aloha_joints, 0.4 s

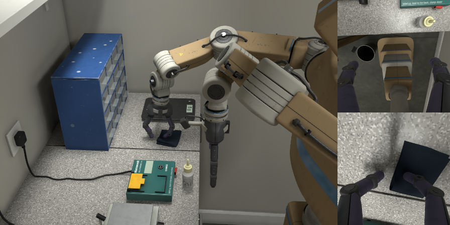R joints 96 21 -123 49 -63 21 -63, 535 -333 20, 8 1 -100, -99 -11 -8, 34, tips 0 -26 146, 0 25 146. L joints 125 -8 -106 88 -71 35 -83, 346 15 192, 0 0 -100, 0 -100 0, 126, tips 0 75 146, 0 -74 147. Torso joints 526. Camera 392 769 836, 8 -84 -54, -100 -8 -2
[2.188, -0.137, -1.843, 1.527, -1.235, 0.608, -1.456, 1.00, 0.000, 0.075, 0.146, 0.000, -0.074, 0.147, 1.670, 0.361, -2.150, 0.850, -1.106, 0.374, -1.107, 0.27, 0.000, -0.026, 0.146, 0.000, 0.025, 0.146, 0.526]

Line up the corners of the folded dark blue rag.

[2.188, -0.137, -1.842, 1.528, -1.235, 0.608, -1.455, 1.00, 0.000, 0.075, 0.146, 0.000, -0.074, 0.147, 1.652, 0.314, -2.179, 0.746, -1.075, 0.412, -1.134, 0.27, 0.000, -0.026, 0.146, 0.000, 0.025, 0.146, 0.526]
